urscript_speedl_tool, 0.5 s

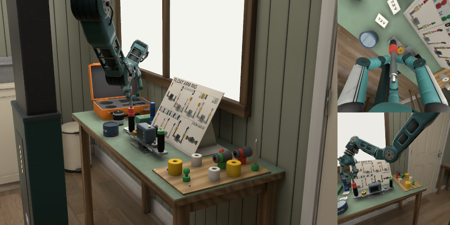R -176 444 1849, 1 100 -1, 70 -1 -71, 10, tips 0 -17 150, 12 7 152, -8 5 150. Base. Camera 635, 0 27 96, 100 0 0

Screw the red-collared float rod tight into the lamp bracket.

speedl(in_tool([0.002, 0.000, 0.000, 0.01, 0.02, -1.62]), a=5)
rq_move(223)
set_thumb([0.000, 0.055, -0.035])
set_index([-0.067, -0.039, -0.063])
set_middle([0.054, -0.030, -0.056])
set_base([0.000, 0.000, 0.000])
